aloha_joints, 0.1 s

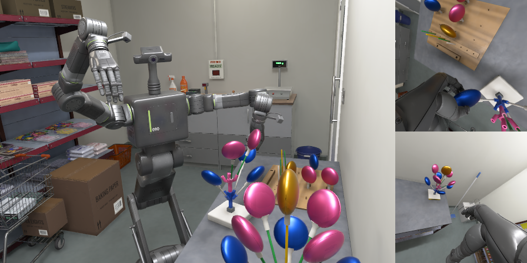R joints 126 41 -74 63 -98 102 -159, 519 -322 1408, -1 0 -100, 100 0 -1, 96, tips 15 -12 123, 21 106 124, 4 106 125, -13 107 122, -28 104 102. L joints 97 60 -90 99 109 -101 144, 410 266 1070, -5 -69 -72, 33 -70 64, 28, tips 15 -24 126, 22 -68 125, 5 -67 124, -10 -40 66, -22 -39 60. Torso joints 351. Base. Camera 1467 -534 1547, -85 44 -28, 47 88 -6
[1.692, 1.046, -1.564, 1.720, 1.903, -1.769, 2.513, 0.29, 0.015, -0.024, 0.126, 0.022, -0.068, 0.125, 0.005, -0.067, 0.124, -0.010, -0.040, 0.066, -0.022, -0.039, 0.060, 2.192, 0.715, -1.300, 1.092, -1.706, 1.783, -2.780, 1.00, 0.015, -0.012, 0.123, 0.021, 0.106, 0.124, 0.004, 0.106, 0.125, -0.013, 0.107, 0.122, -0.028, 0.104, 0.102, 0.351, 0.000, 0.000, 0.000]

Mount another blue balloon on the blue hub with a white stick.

[1.684, 1.038, -1.566, 1.721, 1.898, -1.758, 2.518, 0.14, 0.016, -0.040, 0.123, 0.021, -0.060, 0.124, 0.005, -0.062, 0.122, -0.010, -0.040, 0.065, -0.021, -0.039, 0.059, 2.192, 0.715, -1.300, 1.093, -1.706, 1.783, -2.779, 1.00, 0.015, -0.012, 0.123, 0.021, 0.106, 0.124, 0.004, 0.106, 0.125, -0.013, 0.107, 0.122, -0.028, 0.104, 0.102, 0.351, 0.000, 0.000, 0.000]
